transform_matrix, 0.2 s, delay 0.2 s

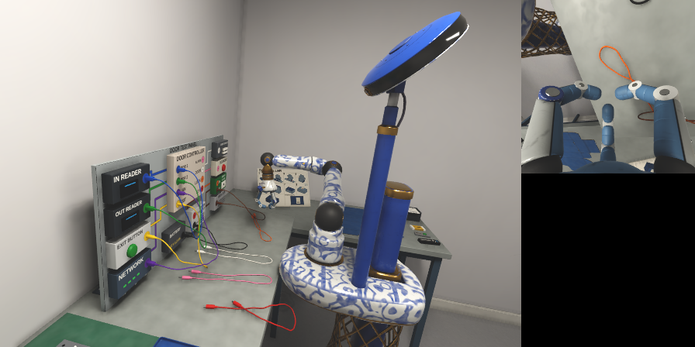R 349 -267 153, -13 12 -98, 69 -70 -18, 23, tips 0 -19 133, 17 10 133, -17 9 132. Base. Camera 137 1055 663, 19 -95 -24, -97 -22 8
matrix: 0.708 0.694 -0.129 0.349 0.706 -0.698 0.123 -0.267 -0.005 -0.178 -0.984 0.153; gripper: 0.023; thumb: 0.000 -0.019 0.133; index: 0.017 0.010 0.133; middle: -0.017 0.009 0.132
base: 0.000 0.000 0.000

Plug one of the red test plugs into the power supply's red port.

matrix: 0.292 0.952 -0.094 0.334 0.957 -0.290 0.032 -0.249 0.003 -0.099 -0.995 0.123; thumb: 0.000 -0.020 0.133; index: 0.017 0.009 0.133; middle: -0.017 0.010 0.133
